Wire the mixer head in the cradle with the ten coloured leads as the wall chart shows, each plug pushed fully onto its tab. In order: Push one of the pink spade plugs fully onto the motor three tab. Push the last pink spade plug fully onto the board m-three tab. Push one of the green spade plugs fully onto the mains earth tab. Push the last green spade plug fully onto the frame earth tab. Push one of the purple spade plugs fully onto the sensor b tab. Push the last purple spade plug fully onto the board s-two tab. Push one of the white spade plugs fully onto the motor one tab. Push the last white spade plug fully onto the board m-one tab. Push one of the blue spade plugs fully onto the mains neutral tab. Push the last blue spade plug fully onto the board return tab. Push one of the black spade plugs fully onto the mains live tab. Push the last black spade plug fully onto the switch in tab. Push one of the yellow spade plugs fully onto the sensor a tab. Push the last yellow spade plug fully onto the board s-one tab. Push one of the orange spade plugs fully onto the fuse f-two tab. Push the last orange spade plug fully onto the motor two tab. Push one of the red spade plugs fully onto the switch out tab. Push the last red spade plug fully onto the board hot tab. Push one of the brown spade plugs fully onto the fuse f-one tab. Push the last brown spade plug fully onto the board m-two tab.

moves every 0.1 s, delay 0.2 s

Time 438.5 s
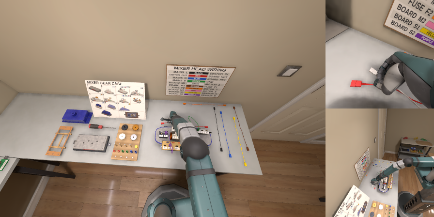C558 R515733370471596500530509595000t518539606i519552608m506544574e531618281 E582558

Rt500502500i500498499
Rt501510494i502490493m500500499
Rt503520486i505481484m500500497
Rt505527478i507475476
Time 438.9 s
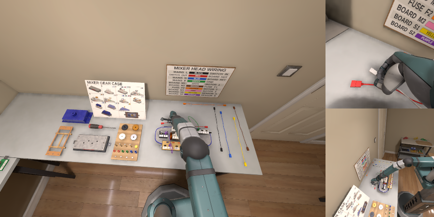C558 R515733370471596500530509595000t517539607i519551609m506544574e531618281 E582558

Rm500500497
Rm500500497
R500500500m500500497
R500494500m500500497
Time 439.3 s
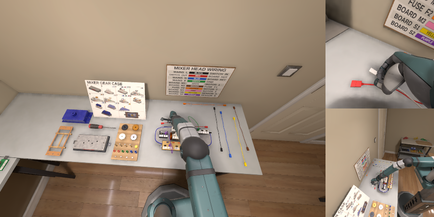C558 R515733370471596500530509595000t518540607i519551609m507544571e531618281 E582558

R501487499m500500497
R502479499t504524481i506477479m500500497
R502475498t503521485i505480483m500500497
R503474498t502517489i504483487m500500497
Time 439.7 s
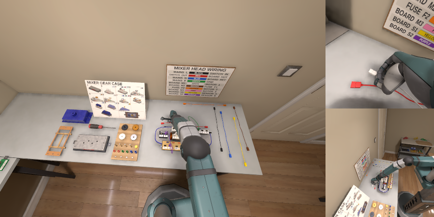C558 R516730369471596500530509595000t518540607i519551609m507544567e531615281 E582558

R504476498t502514491i503486489m500500497
R504479498500501500500
R503483498i503486489m500501498
R502487498
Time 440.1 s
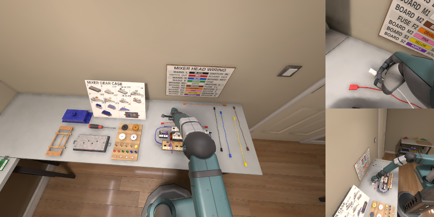C558 R517719369471596501530508595000t518540607i519551609m507544563e532604280 E582558

R502491499499500500500m500501500
R501495499
hold
hold
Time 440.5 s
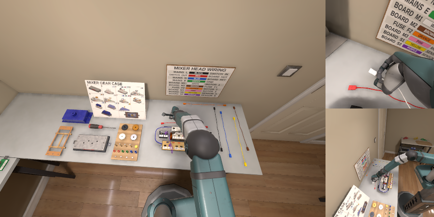C558 R518714368471596500531509595000t518540607i519551609m507545562e533598279 E582558

hold
hold
hold
hold
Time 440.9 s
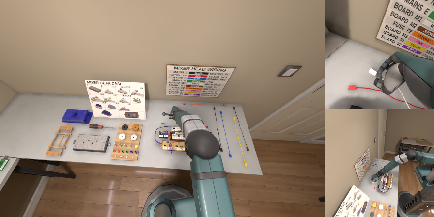C558 R518714368471596500531509595000t518540607i519551609m507545563e533598279 E582558

hold
R498508501
R496518502
R495527503500499500500
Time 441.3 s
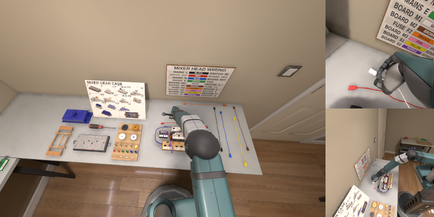C558 R518714369471596500531509595000t518540607i519551609m507545563e533598279 E582558

R495531503
R496530502
R498525501
R499519500501500500500
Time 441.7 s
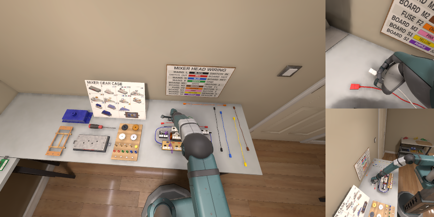C558 R516726370471596499530510595000t518540607i519551609m507545563e532608280 E582558

R500513499
R500507500t501509494i502492493m500499503
Rt500500497i500502497m500498507
Rt500494499i499510499
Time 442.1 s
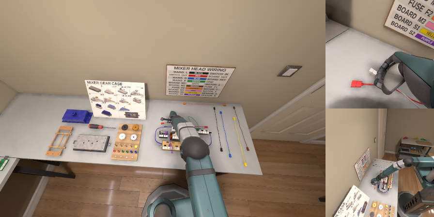C558 R515733370471596500530509595000t518540607i519551609m507545563e531617281 E582558

Rt500493500i499511500
Rt500493501i499510501m500500502
Rt500497501i499507501m500500502
Ri499505501m499500505
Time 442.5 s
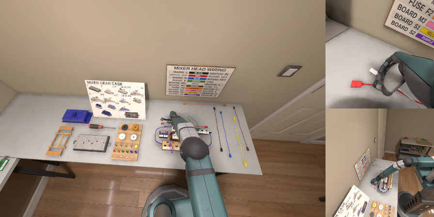C558 R515734370471596500530509595003t518533606i518560607m507543570e531618281 E582558

Rt500504500i500498501
Rt500505500
Ri500496501
Ri500495500
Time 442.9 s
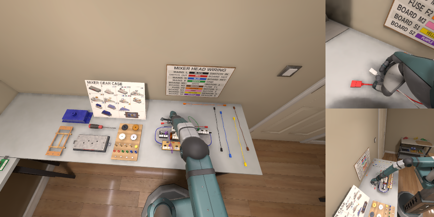C558 R515733370471596501530509595003t518534606i518562607m506543574e531618281 E582558

Ri500495500
Ri501495500
Rt500495500i501496500
Rt500495500i500496500
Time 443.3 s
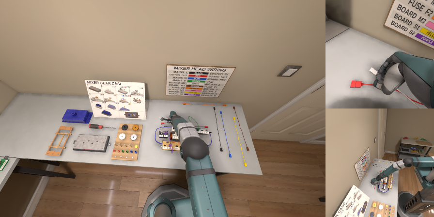C558 R515733370471596500530509595000t518538606i519557607m506543574e531618281 E582558

Ri500496500
Ri500496500
Ri501496499
Ri500500501
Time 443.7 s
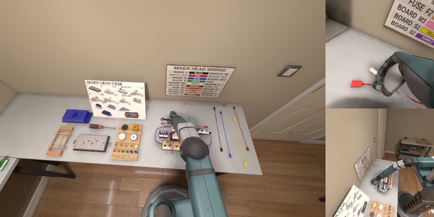C558 R515734370471596500530509595000t518533606i519552607m506543574e531618281 E582558

Rt501508497i501495497m500501499
Rt502517491i503487490m500500497
Rt503525484i505480482
Rt504526482i506478480m500500497
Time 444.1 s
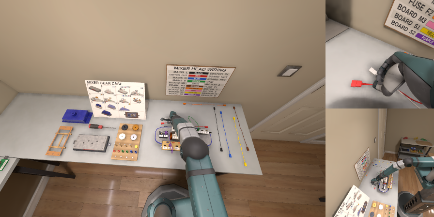C558 R515734370471596500530509595000t518536605i520549607m506543574e531618281 E582558

Rm500500497
Rt504526481m500500497
Rt504527480i506477478m500500497
Rt503524483i505479481m500500497
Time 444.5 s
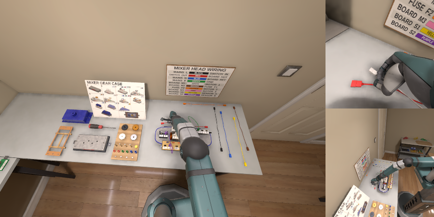C558 R515734370471596500530509595000t518538606i520549607m506543570e531618281 E582558

R499499500t503521486i505481484m500500497
R500494500t502517489i504484487m500500497
R500486500t502514492i503487490m500500497
R501479499t502515491i503486489m500500497
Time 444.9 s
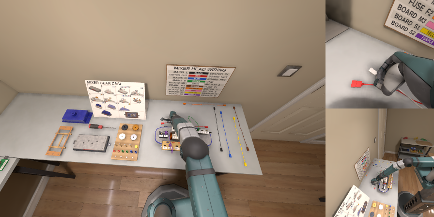C558 R515733370471596500530509595000t518538607i520549608m506543566e531618280 E582558

R502475498m500501498
R503474498t502516490i504485488
R504476498499501500500t502517490m500501499
R504480498t502517489
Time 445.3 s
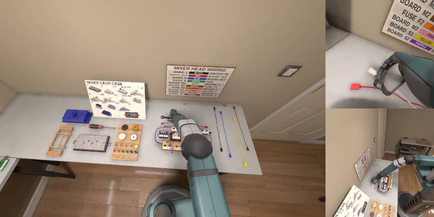C558 R516724370471596501530508595000t518538607i520549608m506544563e531610281 E582558

R503483498t502518489i504484487
R503487498
R502490499t502519488i504483486
R501495499
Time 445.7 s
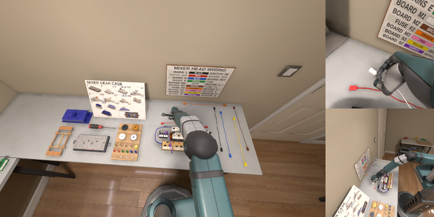C558 R517716369471596500531509595000t518538607i519549608m506545562e532601280 E582558

Rt503520487i505482485
hold
Rt503521486i505481484
hold
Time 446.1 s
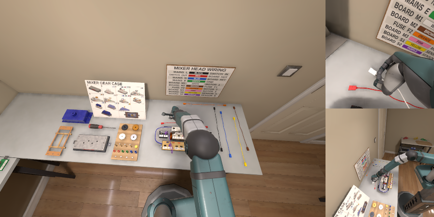C558 R518714369471596500531509595000t518538607i519549608m506545562e533598279 E582558

Rt503521485i505481483
R500500500t503522484i505480482
R498504502502500500500
R496510505503500501500t503523484
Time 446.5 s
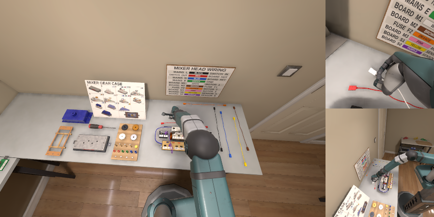C558 R518714369471596500531509595000t518538607i519549608m506545562e532598279 E582558

R493518508504500501500t503523483i505479481
R491523511505500501500t504524483
R492525510506499501500t504525481i506478479
R493525508505500501500t504527478i506476476
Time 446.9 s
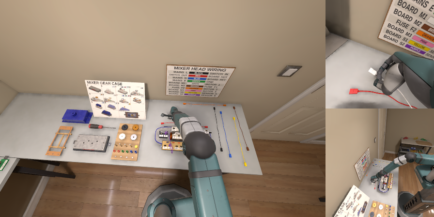C558 R515721372470595505530504595000t518538607i520549608m506545562e531607280 E582558

R496522505503500501500
R498519502
R500514501
R500510500m500500501
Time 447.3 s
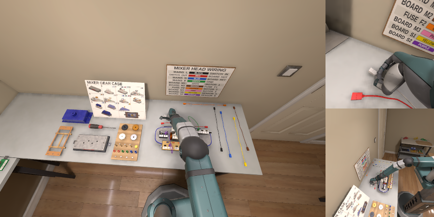C558 R513730375469595509530501595000t518538607i520549608m506545562e530617280 E582558

R500506499t503522484i505481483m500500502
Rt501509493i501496493m500499507
Rt500498499i499508499
Rt500496500i499510500m500499509
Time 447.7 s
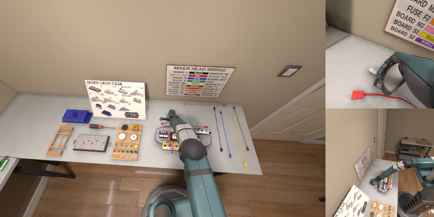C558 R513733375469595510530500595000t518539607i519549608m506545563e530622280 E582558

Rt500494501i499509501
Rt500494501i499505501m500500505
R500500500t500496501
hold
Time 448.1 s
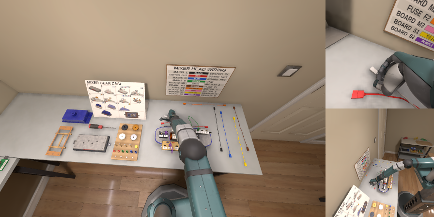C558 R513734375469595510530500595001t518535606i518560607m506543573e530622280 E582558

Rt500502499i500498499m500500499
Rt500506498i501495498m500500497
Ri501494497
Rt501505498m500500497
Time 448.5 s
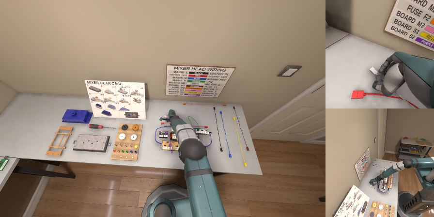C558 R513734375469595509530500595002t518534606i518559607m506543574e530622280 E582558

Rt500497502i499503502m500500502
hold
hold
hold
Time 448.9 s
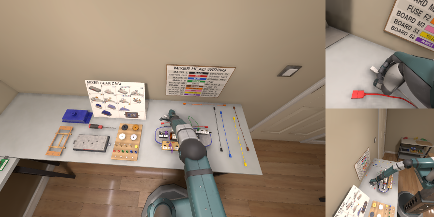C558 R513734375469595510530500595000t518536606i518558607m506543573e530622280 E582558

hold
Rt500497500i500503500
Rt500495501i500504500
hold
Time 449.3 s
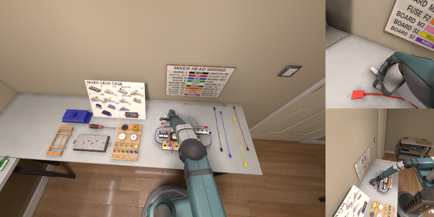C558 R513734375469595510530500595001t518535606i518559608m506543574e530622280 E582558

R500501500i499503500
Rt499498500i499500500
Ri500499500
Rt500501500
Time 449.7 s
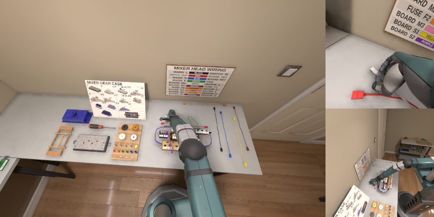C558 R513734375469595510530500595007t518532606i518563608m506543574e530622280 E582558

Rt501506498i501495498m500500498
Rt501511496i502491496m500500497
Rt501511495i502491495m500500497
Rt499496502i499504502m500500499
Rm500500502
Rt499491504i498507504
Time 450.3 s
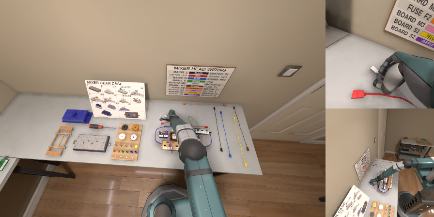C558 R513734375469595509530500595000t519540603i520555604m506543571e530622280 E582558

Rm500500502
Ri499502501m500500502
Rt500498501
Rt500501501i500498501
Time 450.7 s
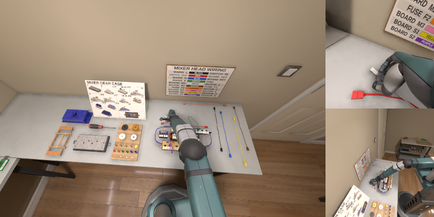C558 R513734375469595510530500595005t518533606i518561608m506543573e530622280 E582558

R500501499t500507497i501492497m500500499
R499501498t501517491i503484491m500500497
Rt503522486i505480486
Rt500496502i499505503m500500501
Ri498502503
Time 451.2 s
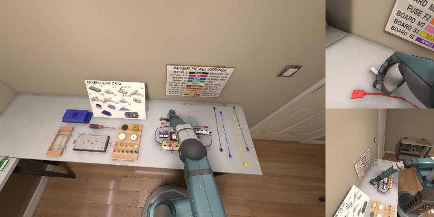C558 R513734375469595509530500595000t518538604i520555605m507543573e530622280 E582558

Rt500503499i500494499m500501500
Rt501510494i502488493m500500497
R500500500t502515492i503486491
Rt501511494i502490494m500500497
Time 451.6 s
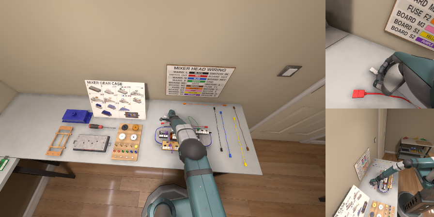C558 R513734375469595509530500595000t518537605i519554606m507543573e530622280 E582558

Rt501510495i502490495m500500497
Rm500500497
Rt501511495m500500497
Rt501511494i502489494m500500497
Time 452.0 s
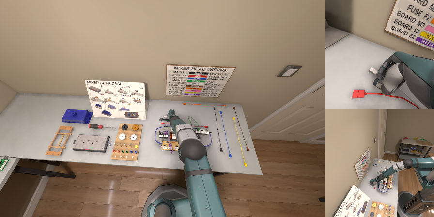C558 R513734375469595509530500595000t518539605i519552606m507543569e530622280 E582558

Rt501512494m500500497
R500499500m500500497
R500494500i502489493m500501498
R500487500t501513493i502488493m500501498
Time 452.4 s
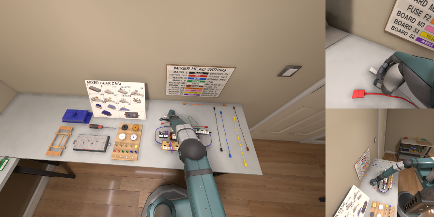C558 R513734375469595510530500595000t518539606i520551607m507543566e530622280 E582558

R502480499i502488492m500501499
R503475498m500501499
R503474499
R504476499500501500500
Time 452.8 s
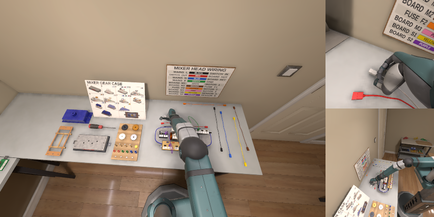C558 R513728374469595510530500595000t518539606i519551608m507545563e531613281 E582558

R504479499
R504482499
R503486499
R502490499
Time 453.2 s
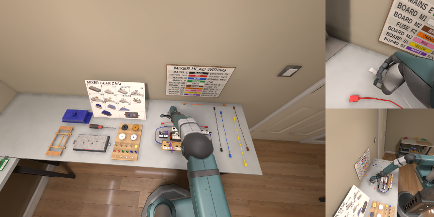C558 R515719374469594510531500595000t518539606i520551608m507545563e531606280 E582558

R501495499
hold
R500499500
hold
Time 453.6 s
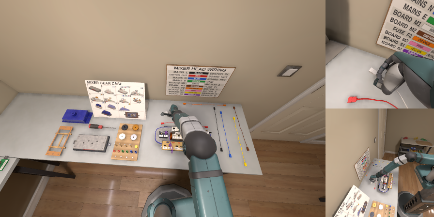C558 R515715374469595510531500595000t518539606i520551608m507545563e532602280 E582558

hold
hold
R498508500
R496518501
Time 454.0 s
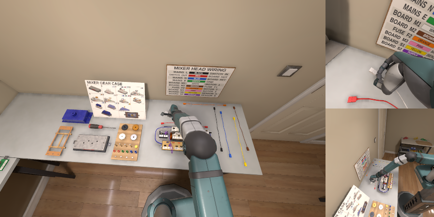C558 R515714374469595510531500595000t518539606i520551608m507545563e532601280 E582558

R494527501500499500500
R494531502
R496530501
R498525500
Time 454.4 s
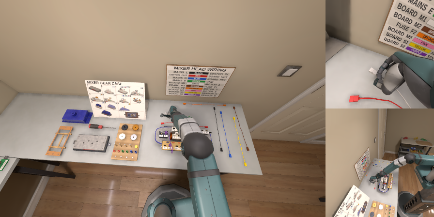C558 R514723374469595510530500595000t518539606i520551608m507545563e531612281 E582558

R499519500
R499513500t501513492
R500506500t501510494i502492494m500499503
Rt500503498i500500498m500498507
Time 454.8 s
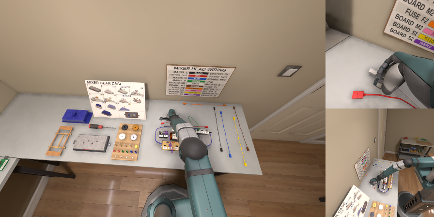C558 R513732375469595509530500595000t518539606i520551608m507545563e530620280 E582558

Rt499498500i499505500
R500501500t499497500i499506500
R499500500500500500500t500496501i499506501m500500502
R498500500t500496501i500503501m500500502
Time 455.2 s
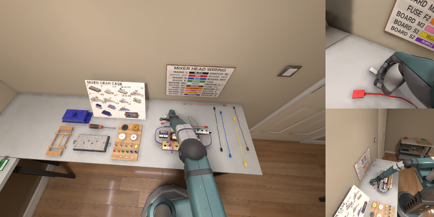C558 R513734375469594510530500595000t518540606i519553607m507543568e530622280 E582558

R498500500m500500502
R498501500t500504500i500495500m499500504
R498501500i500495500
R498501500i500495500
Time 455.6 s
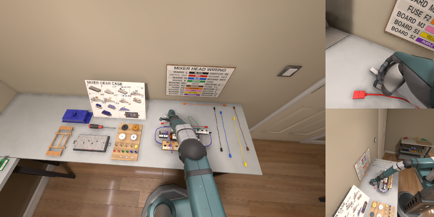C558 R512734375469594510530500595000t518536606i519558608m507543571e530622280 E582558

R499501500500500500500t500503500i500501500m500501501
R499501500t500503500
Rt500503500
R499501500t500504500
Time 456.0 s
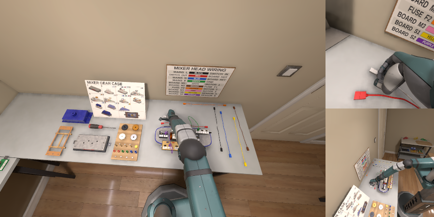C558 R512734375468594510530500595000t518540606i519554608m506543574e530622280 E582558

Rt500504500
hold
Rt500504500
R500500501t501504497i501494497
R500495500t503514489i503485490m500500497
R500488500t505523480i506476482
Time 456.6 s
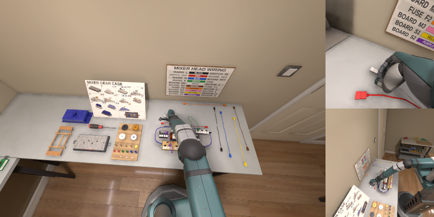C558 R511733375468594510530500596000t517544607i519557608m506544574e530622280 E582558

R501479499t504521484i505479485m500500497
R502474499t503517488i503483489m500500497
R503474499t503514491i503487492m500500497
R504476499499501500500t502512492i502488493m500500497
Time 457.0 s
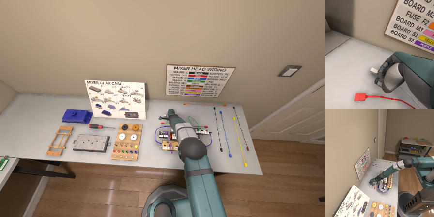C558 R512727375468594510530500595000t517544606i519556607m506544571e530614281 E582558

R504479499m500500497
R503482499t502513491m500500497
R503487499m500500497
R502491499m500500497
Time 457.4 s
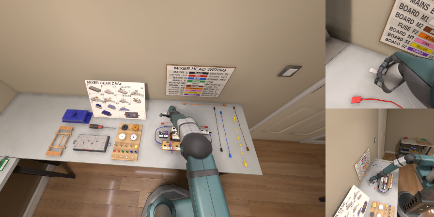C558 R513719375468594510531501595000t519543607i521556608m506544568e530606280 E582558

R501495499m500500497
Rm500501498
R500499500
hold
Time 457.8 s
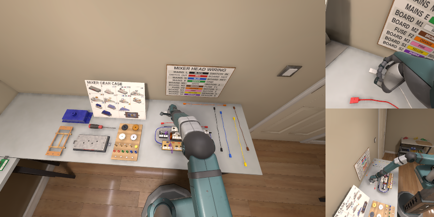C558 R514715374469594510531501595000t519543607i522555608m506544564e531602280 E582558

R500498500
R500491498
R500481497
R500468495
R500459493
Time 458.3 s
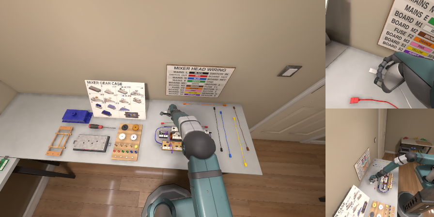C558 R514713374469595509531501595000t519543607i522555608m506545563e531601279 E582558

R499452491501499499500t501514490i500487491
R498449488502497498500t502517488i501484489
R497453480504491493500t503519485i502482487
R497462472507484487500t504521483i504480485
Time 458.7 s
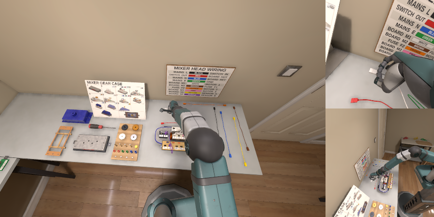C558 R514697371469594510530500595000t519543607i521556608m506545563e531585276 E582558

R496476468509480483500t505523481i505478483
R495488467510479481500t506525478i506476480
R495496467510479481500i506476481
R495499467511480480500
